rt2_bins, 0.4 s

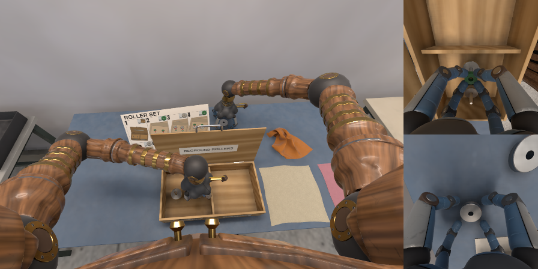R 729 -185 22, 0 0 -100, -71 71 0, 76, tips 0 -48 179, 48 0 179, 0 48 179, -48 0 179. L 308 0 99, 0 0 -100, -71 -70 0, 25, tips 0 22 179, 22 0 179, 0 -23 179, -23 0 178. Base. Camera 106 -5 924, 51 -3 -86, -7 -100 0

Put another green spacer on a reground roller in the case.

0 128 128 128 128 128 128 156 128 128 128 128 128 128 128 128 128 128 128 128 128 128 124 128 128 128 241 128 128 128 128 128 128 128 128 128 128 128 128 128 128 128
